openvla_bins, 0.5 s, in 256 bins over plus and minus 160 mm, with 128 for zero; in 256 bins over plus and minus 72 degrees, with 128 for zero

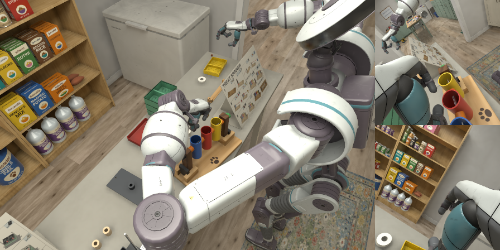R 230 -518 1544, -37 53 77, -84 -54 -3, 38, tips 23 20 142, 21 103 153, 9 54 93. L 58 -7 1109, 10 62 78, -61 66 -44, 17, tips 24 -31 134, 26 -83 135, 9 -54 86. Base. Camera 1907, -6 -65 -76

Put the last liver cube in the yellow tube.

109 111 205 127 122 136 47 128 133 127 130 120 118 128 128 128 70 148 81 128 107 103 32 128 126 127 128 129 129 128 127 130 128 128 128
